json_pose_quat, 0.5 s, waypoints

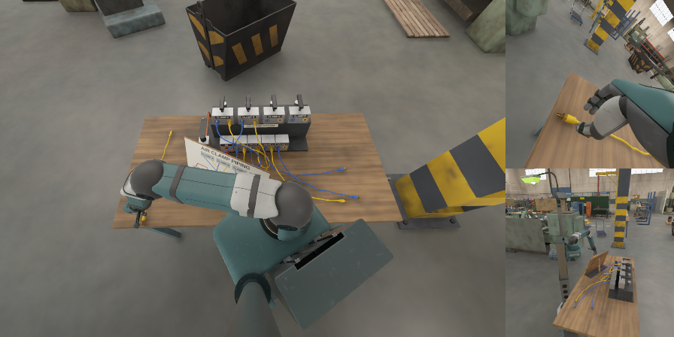R 472 507 877, -4 3 -100, 70 71 0, 28, tips 15 25 124, 21 68 126, 5 69 125. Base. Head -30 63. Camera -6 141 1811, 39 -23 -89, -51 -86 0
{"arm": {"position": [0.472, 0.507, 0.877], "rotation": [0.024, -0.379, -0.925, -0.008], "gripper": 0.028, "thumb": [0.015, 0.025, 0.124], "index": [0.021, 0.068, 0.126], "middle": [0.005, 0.069, 0.125]}, "base": [0.000, 0.000, 0.000], "head": [-0.531, 1.100]}

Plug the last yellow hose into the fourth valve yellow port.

{"arm": {"position": [0.465, 0.510, 0.832], "rotation": [0.025, -0.374, -0.927, -0.008], "gripper": 0.027, "index": [0.021, 0.067, 0.126], "middle": [0.005, 0.068, 0.125]}, "head": [-0.529, 1.100]}
